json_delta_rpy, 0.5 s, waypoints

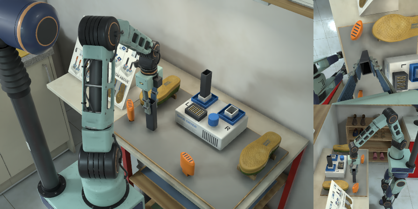R 429 208 143, 0 1 -100, 99 13 0, 28. Base. Camera -342 -641 1187, 51 54 -67, 71 -71 -3

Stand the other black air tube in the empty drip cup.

{"arm": {"position": {"x": 25.8, "y": -25.9, "z": 93.1}, "rotation": {"roll": 0.0, "pitch": 0.1, "yaw": 9.4}, "grip": 0.15}}
